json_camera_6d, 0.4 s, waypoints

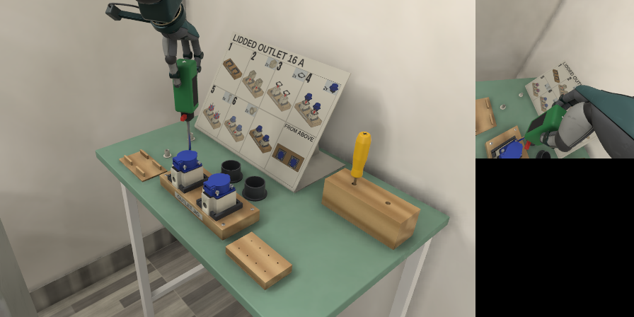R -113 -172 879, 0 84 53, 43 -48 76, 36, tips 14 21 124, 23 70 126, 6 73 125. Base. Camera 608, 1 -84 -54
{"arm": {"position": [-0.113, -0.172, 0.879], "rotation": [-0.905, -0.228, 0.359, 0.426, -0.484, 0.765], "gripper": 0.036, "thumb": [0.014, 0.021, 0.124], "index": [0.023, 0.070, 0.126], "middle": [0.006, 0.073, 0.125]}, "base": [0.000, 0.000, 0.000]}

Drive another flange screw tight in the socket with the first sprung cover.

{"arm": {"position": [-0.113, -0.160, 0.887], "rotation": [-0.903, -0.234, 0.361, 0.430, -0.482, 0.763], "gripper": 0.021, "thumb": [0.018, 0.061, 0.109], "index": [0.022, 0.051, 0.119], "middle": [0.005, 0.054, 0.118]}, "base": [0.000, 0.000, 0.000]}
